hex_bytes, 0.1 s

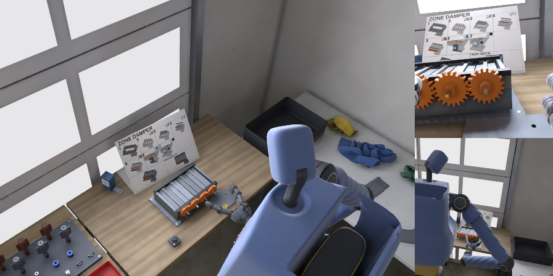R 159 1653 1192, -71 -3 71, 70 16 70, 152, tips 0 -89 178, 15 88 179, -15 87 179. Base. Camera 1736, 4 72 69, 100 -5 0

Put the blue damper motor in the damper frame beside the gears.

8008008008008008000008007EF7FB800800800800800800800800800
